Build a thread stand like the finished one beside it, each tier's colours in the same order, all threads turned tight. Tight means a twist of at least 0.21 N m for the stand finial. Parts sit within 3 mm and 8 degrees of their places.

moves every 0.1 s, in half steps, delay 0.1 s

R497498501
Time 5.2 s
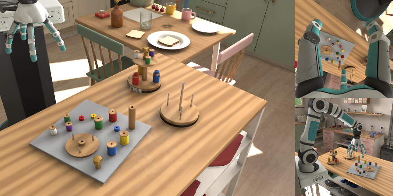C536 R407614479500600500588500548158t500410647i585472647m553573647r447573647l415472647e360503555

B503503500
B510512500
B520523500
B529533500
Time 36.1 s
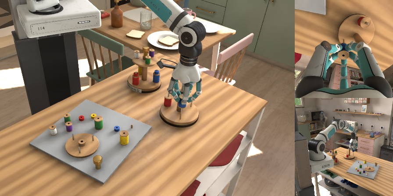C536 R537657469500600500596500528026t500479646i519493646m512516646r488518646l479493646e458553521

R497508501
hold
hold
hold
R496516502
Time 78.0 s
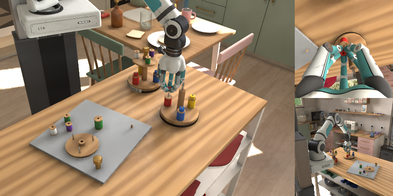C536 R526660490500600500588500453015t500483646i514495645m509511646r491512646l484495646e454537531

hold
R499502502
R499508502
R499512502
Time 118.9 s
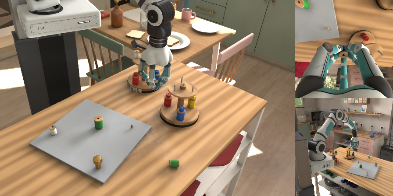C536 R512640470500600500600500499018t500482646i516495647m510513646r490513647l483494647e441528526

R597474522501494498500
R597474522500494500500
R588478522498494499500
R576486521i485505491r510487491l516504491
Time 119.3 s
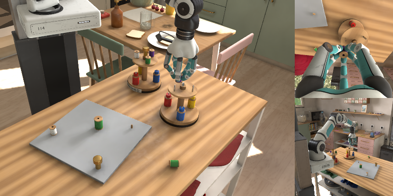C536 R534635475499600500600501504018t500482646i516495647m510513646r490513647l483494647e451538527

R556502516501498498500
R539518510
R520524505
R506522501
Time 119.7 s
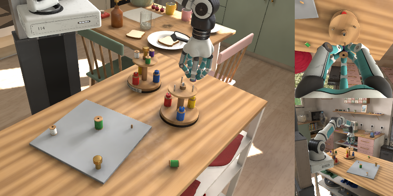C536 R546637477500600501600500505018t500482646i516494647m510513646r490513647l483494647e459549527

R499512502
R497502501
hold
hold
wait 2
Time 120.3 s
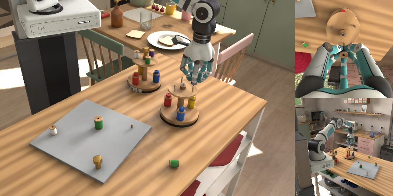C536 R547640477500600500600500505018t500482646i516494647m510513646r490513647l483494647e460551527

R496496500
hold
R494498501
hold
hold
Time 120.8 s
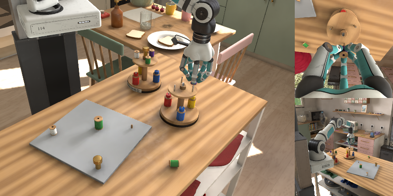C536 R546640477500600500600500505018t500482646i516494647m510513646r490513647l483494647e460551527

R499500502
R500506504
R500512504
R498514503
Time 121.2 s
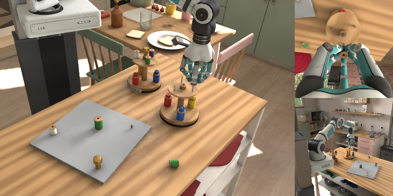C536 R547641478500600500600500505018t500482646i516494647m510513646r490513647l483494647e460551527

R497512501
R496508500
R496504500
hold
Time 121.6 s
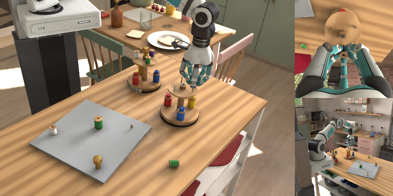C536 R547644478500600500600500505018t500482646i516494647m510513646r490513647l483494647e461552527

hold
hold
R498508503
R498520503
R497524501
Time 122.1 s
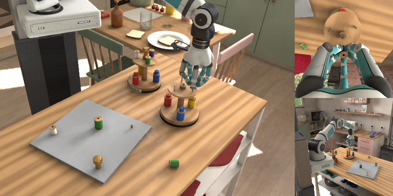C536 R547645478500600500600500505018t500482646i516494647m510513646r490513647l483494647e461553526

R497516501
R497508501
hold
hold
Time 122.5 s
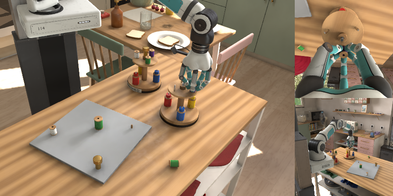C536 R547649478500600500600500505018t500482646i516494647m510513646r490513647l483494647e462555526

hold
Rt500506498i492503497m497494497r505493496l508502496
Rt500501500i499500500m500499500r500499500l501500500
Rt500499500i501500500m500501500r500501500l499500500
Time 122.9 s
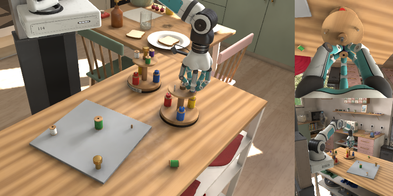C536 R547649478500600500600500505019t500482647i517494647m510514646r490513647l483494647e462555526

hold
Rt500499499i501500499m500500499r500500499l499500499
Rt500499499m501501499r499501499
R496496502t500495499i505498499m503504499r497504499l495498499
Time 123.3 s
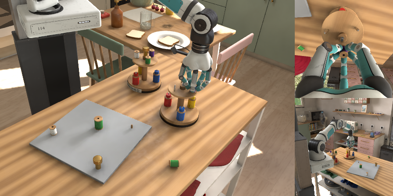C536 R547649478500600500600500505022t500480647i518494647m511515646r489515647l481494647e462555526

R496490502t500493500i508498499m505506500r494508499l493498500
R496476500t500495500i506498500r496506500l495498500
R491464499m502503501
R477456495
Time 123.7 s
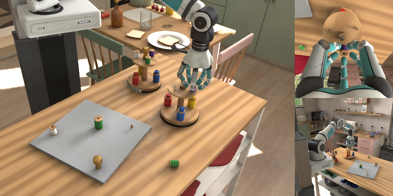C536 R546646478500600500600500505036t500474646i524492646m515520646r485521646l476492646e461554526

R459456491
R434470485
R413486481
R399500477
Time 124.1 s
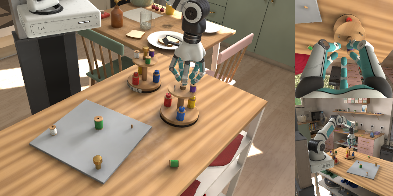C536 R536639475500600500600500505036t500474646i525492646m515521647r485521646l476492646e456543527

R395508475
R395514475
R395514475
R395514475
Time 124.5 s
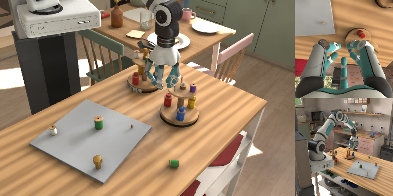C536 R514642470501600501600499505036t500474646i525492646m515521647r485521646l476492646e444531526

R395512475
R395512475
R395514475
R395514475
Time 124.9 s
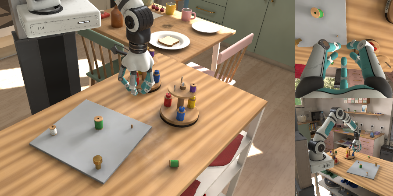C536 R491645464501600501600499505036t500474646i525492646m515521647r485521646l476492646e434524524

R395514475
R397514476
R397514476
R395512475
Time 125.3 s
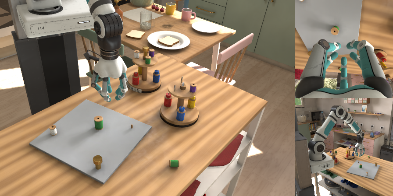C536 R469649459501600501600499505036t500474646i525492646m515521647r485521646l476492646e424520522

R395514475
R395514475
R395514475
R397518476
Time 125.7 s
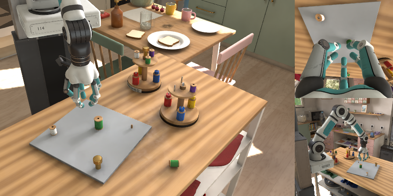C536 R447652453501600501600499505036t500474646i525492646m515521647r485521646l476492646e415518519

R399524477
R408534478
R420544481
R444552489
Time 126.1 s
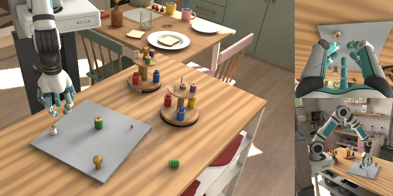C536 R426658448501600501600499505036t500474646i525492646m515521647r485521646l476492646e407519513

R466552493
R485542498497500501500
R494528501
R499514502
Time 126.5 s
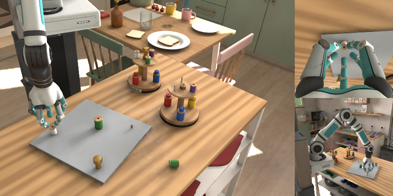C536 R420669446501600500600499505036t500474646i525492646m515521647r485521646l476492646e405524507

hold
hold
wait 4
R501498503
hold
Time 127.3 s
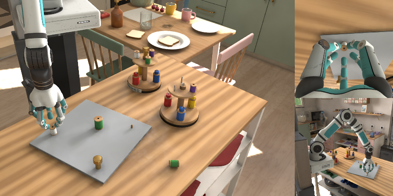C536 R420670446500600500600500505036t500474646i525492646m515521647r485521646l476492646e405526506

hold
hold
R498510499
R498522499
R499530502
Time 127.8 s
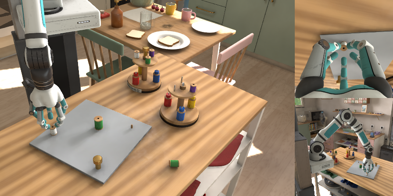C536 R420671446500600500600500505036t500474646i525492646m515521647r485521646l476492646e405526505

R499530502
R499526502
R499518502
R499508502
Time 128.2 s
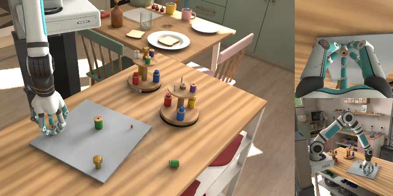C536 R420678446500600500600500505036t500474646i525492646m515521647r485521646l476492646e406530502

hold
hold
Rt500501500i499501500m499498500r501499500l501501500
Rt500504500i496502500m497496500r503496500l504502500
Rm497496500
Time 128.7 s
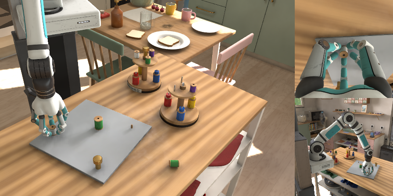C536 R420679446500600500600500505036t500474646i525492646m515521647r485521646l476492646e406531501

Rt500504500i495501500m497496500r503496500l504501500
Rt500504500i495501500m497496500r503496500l504501500
Rt500504500i495501500m497496500r503496500l504501500
Rt500504500i495502500m497495500r503496500l504501500
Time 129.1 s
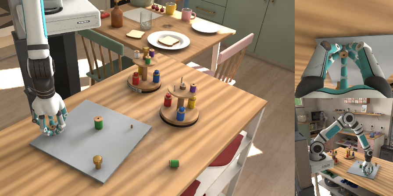C536 R420679446500600500600500505025t500479646i520493647m512516647r488517647l480494646e406531501

Rt500504501i495502500m497495500r503495500l505501500
Rt500502499i496502498m497496497r502496498l504501498
Rt500506496i491503494m494492493r506492494l509503494
Rt500510493i485505490m491487490r509488490l514505491
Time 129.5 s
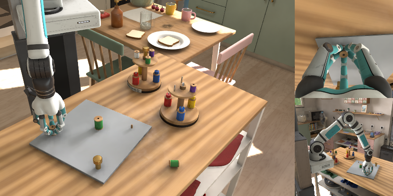C536 R420679446500600500600500505020t500481648i517494648m510514648r490514648l482494647e406531501

Rr509488491
R499494502i486504492
R499478502r508488492
R505460503
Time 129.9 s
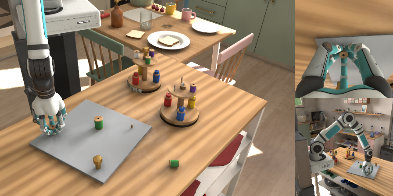C536 R420678446500600500600500505018t500482646i516495646m510513646r491514646l483494646e406531501

R524444510
R546436521500502500500
R571442530500506500500
R588452536502508501500
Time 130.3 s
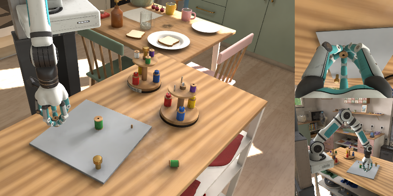C536 R425668448500600499600500505018t500482646i516495646m510513646r491514646l483494646e408524508

R596462539502508501500
R598466540501508498500
R597468541501510498500
R597468541501510498500
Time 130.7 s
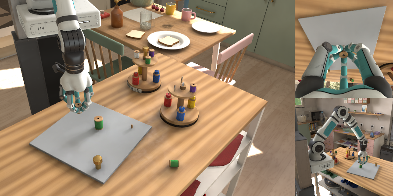C536 R446659456500600500600500498018t500482646i516495646m510513646r491514646l483494646e416519517

R598470540501510498500
R598470540501508498500
R598468540498508499500i486503492m491489492r507488492l513506492
R597468541500510500500
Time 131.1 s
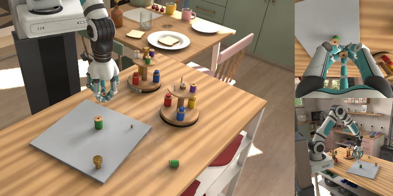C536 R468653465500600500600500491018t500482646i516495646m510513646r491514646l483494646e424518523

R598468540501510498500
R596470539501510498500
R596468539501508498500
R597468541501508498500
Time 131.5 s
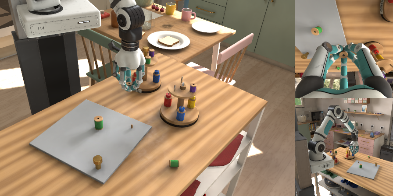C536 R490646474499600500599501484018t500482646i516495646m509513646r490514646l483494646e432519528

R597468541501510498500
R596470539501510498500
R596470539499508497500
R595470540498508499500
